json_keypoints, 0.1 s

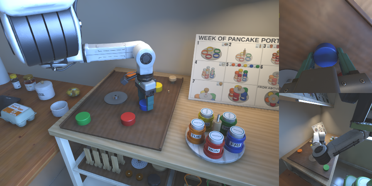R 713 -57 30, 0 0 -100, -68 -74 0, 59. Base. Camera 51 -287 531, 79 31 -54, 33 -94 -5
{"arm": {"points": [713.2, -57.1, 150.5, 740.1, -28.0, 30.5, 686.3, -86.3, 30.4]}, "base": [0.0, 0.0, 0.000]}

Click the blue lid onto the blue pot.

{"arm": {"points": [713.1, -57.2, 150.4, 737.8, -30.5, 30.5, 688.6, -83.8, 30.4]}, "base": [0.2, 0.0, 0.000]}
